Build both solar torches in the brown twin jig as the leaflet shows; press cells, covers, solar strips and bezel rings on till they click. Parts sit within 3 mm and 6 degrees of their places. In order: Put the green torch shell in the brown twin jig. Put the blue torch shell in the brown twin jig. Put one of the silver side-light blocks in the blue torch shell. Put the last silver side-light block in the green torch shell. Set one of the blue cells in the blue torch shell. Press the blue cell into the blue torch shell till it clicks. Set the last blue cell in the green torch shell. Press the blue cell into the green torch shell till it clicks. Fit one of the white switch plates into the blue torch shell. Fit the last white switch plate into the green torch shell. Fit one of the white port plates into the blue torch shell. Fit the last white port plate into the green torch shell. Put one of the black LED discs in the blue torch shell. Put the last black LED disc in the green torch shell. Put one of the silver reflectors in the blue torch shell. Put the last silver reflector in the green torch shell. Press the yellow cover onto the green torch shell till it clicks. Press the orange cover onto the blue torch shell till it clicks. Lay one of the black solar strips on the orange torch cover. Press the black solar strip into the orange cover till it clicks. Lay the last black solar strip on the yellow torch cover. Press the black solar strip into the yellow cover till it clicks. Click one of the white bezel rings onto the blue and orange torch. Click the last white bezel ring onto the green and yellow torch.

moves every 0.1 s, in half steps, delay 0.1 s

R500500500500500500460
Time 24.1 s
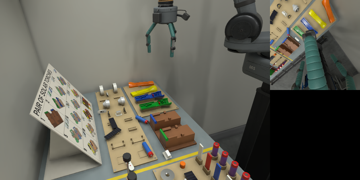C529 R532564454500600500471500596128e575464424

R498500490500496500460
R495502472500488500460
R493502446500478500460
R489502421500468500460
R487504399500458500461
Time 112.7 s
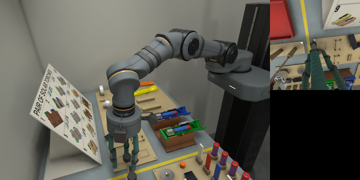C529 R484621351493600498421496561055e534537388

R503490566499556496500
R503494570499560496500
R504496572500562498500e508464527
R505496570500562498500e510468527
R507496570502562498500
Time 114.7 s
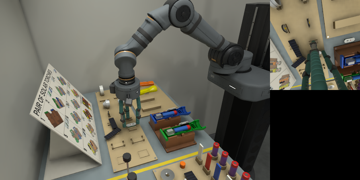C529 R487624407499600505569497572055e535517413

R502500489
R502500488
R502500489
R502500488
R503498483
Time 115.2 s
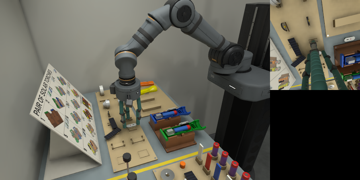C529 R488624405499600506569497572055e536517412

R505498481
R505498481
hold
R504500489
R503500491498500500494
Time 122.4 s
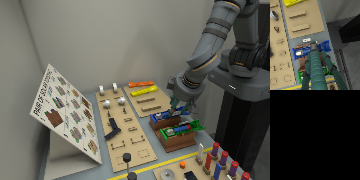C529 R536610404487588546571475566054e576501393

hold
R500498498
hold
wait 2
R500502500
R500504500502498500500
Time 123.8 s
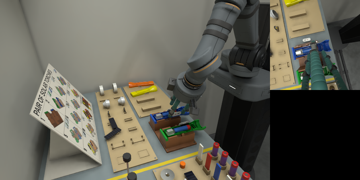C529 R537611404487587547570475566054e576501392

R500500500500500500508
hold
hold
hold
hold
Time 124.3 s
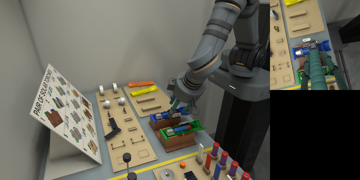C529 R537611404487587547570475566062e576501392

hold
hold
hold
hold
R502494498
R503486495
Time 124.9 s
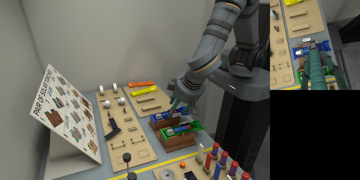C529 R537611404487587547570475566062e576501392

R502480502494500499500
R501476516487500494488
R499482543476502488500
R496494563467502485500
R494506578461502482500
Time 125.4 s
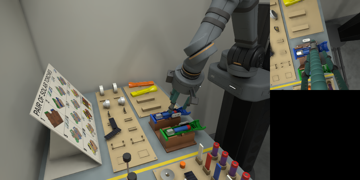C529 R537606407491592538569478569058e579496401

R495516578461502482500
R492530562469502485500
R495540541480502489500
R499546520489500496500
R501546506
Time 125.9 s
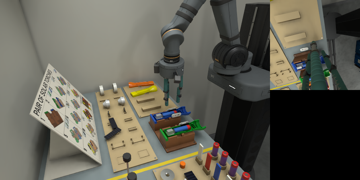C529 R536612425505600508569491572050e570493422

R502536500500500500500
R502524500
R502512500
hold
R500500500
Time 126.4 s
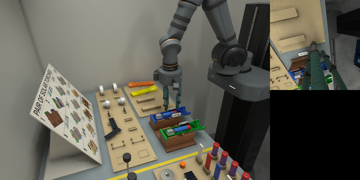C529 R536621426506600506569492572050e562496423

hold
hold
R502502500
R504506499
R504510499
R504512499e497510492
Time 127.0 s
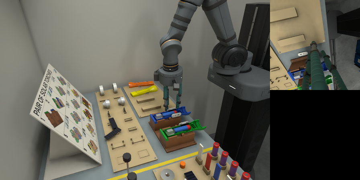C529 R536621426505600506569492572050e562497422

R502512500
R502510500
R498510500
R498512500
R500512500
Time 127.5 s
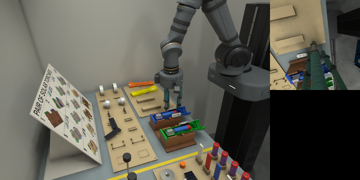C529 R537625426506600506569492572050e560499421

R502510500
R500508500
hold
R500500500
hold
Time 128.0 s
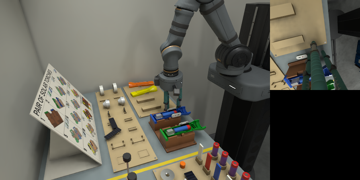C529 R537627426506600506568492572050e558500421

hold
R498500500
R496500499
R491500497
R489500498
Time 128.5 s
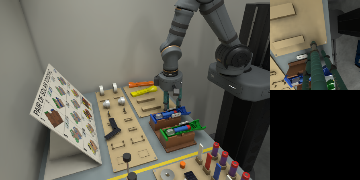C529 R536627425506600506569492572050e558500421

R489500498
R489500498
R489500496
R489500496500502500500
R491500497
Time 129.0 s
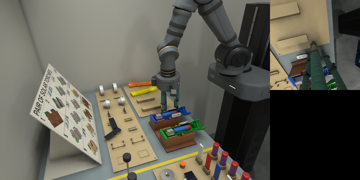C529 R533627424506600506569492572050e556501421

R491500497
R489500496
R489500496
R489500498
R489500498
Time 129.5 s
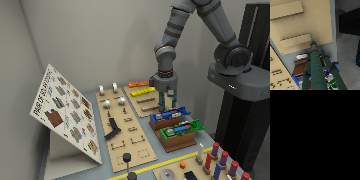C529 R531627424506600506569491572050e555502420

R489500498
R491500497
R491500497
R489500496
R489500496
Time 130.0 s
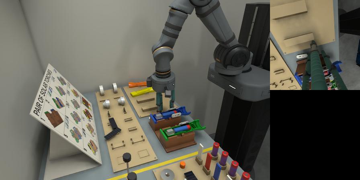C529 R528627423506600506569492572050e553502420

R489500498
R489500498
R489500498
R489500498500500498500
R489500496
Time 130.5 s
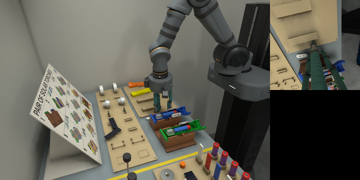C529 R525627422506600506569491572050e552503420

R489500496
R491500497
R489500498
R489500498
R491500497
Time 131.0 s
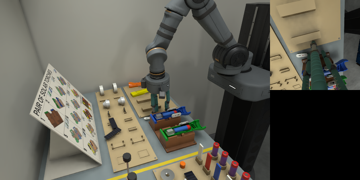C529 R522627421507600506569491572050e550504419

R491500497
hold
R500500500
R504500501
hold
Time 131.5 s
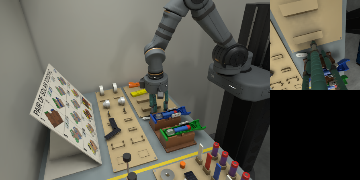C529 R521627421507600506569491572050e549505419

hold
hold
R500490498
R500474498
R498452498500502500500
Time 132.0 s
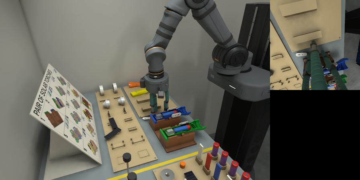C529 R521625421507600506569491572050e550504419

R496438499500506500512
R493440495500520502500
R488452490500536502500
R482468487501550504500
R477482483501560504500
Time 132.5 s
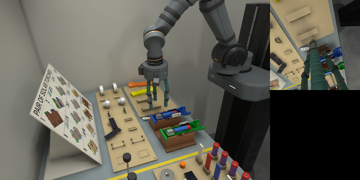C529 R519611419505600505582493556062e558498420

R475488482499566506500
R475490482499568506500
R477488483499568504500
R477488482499566504500
R475492482499566504500
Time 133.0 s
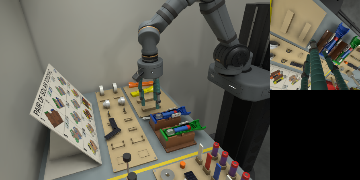C529 R512607415503600502600497497062e558499419

R477498483499562504500
R484512488499548504500
R489530492498534502500
R493546495498518502500
R496554499
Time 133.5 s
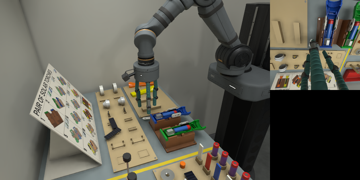C529 R508611411501600500588499453062e555502417

R500546500
R502530500
R500514500
hold
hold
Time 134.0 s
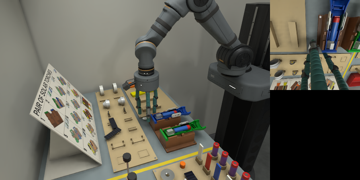C529 R507620411500600500588500452062e550506416

hold
R502508502
R502518502
R500526500
R500530500
R500526500500502500500
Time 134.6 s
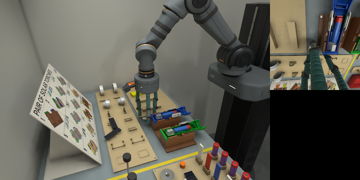C529 R507623411500600500588500452062e549508416

R500518500
hold
R500502500
hold
R500500500500500500491
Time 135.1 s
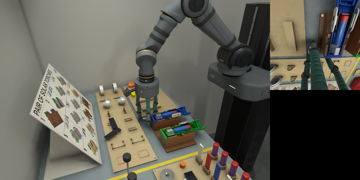C529 R507627411500600500587500452062e547510415

hold
hold
hold
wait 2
R500494500
R500486500
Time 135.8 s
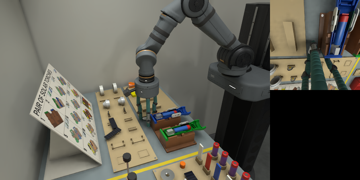C529 R507627411500600500587500452055e547510415

R500468500
R500452498500498500500
R494444489500496500500
R484444478500492500500
R471458456500486500500
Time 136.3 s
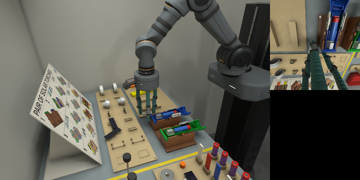C529 R507618410500600500588500453055e552505416

R459476438500480500500
R453494425500474498500
R453508425500474500500
R462524441500480500500
R475536459498486500500
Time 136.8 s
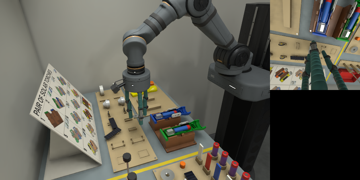C529 R496612394501600501596500471055e546510408

R487546480
R495550495
R500540500
R500526500
R500512500500500502500
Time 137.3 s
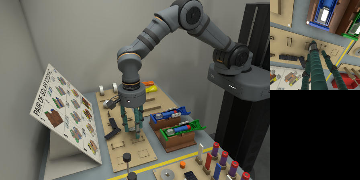C529 R493623389501600500597499477055e540518404

hold
hold
hold
R497500505
R495500509
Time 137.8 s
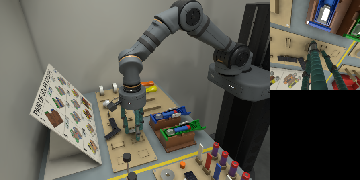C529 R493625389500600500597500477055e540519404

R496500513
R498500512
R496498515
R495498517500500500500
R495498517
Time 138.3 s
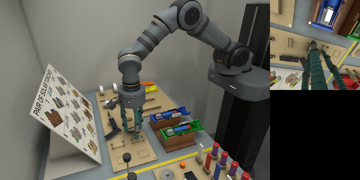C529 R492624391500600500597500477055e539518405

R494498515
R496498513
hold
hold
R497500509502500502494
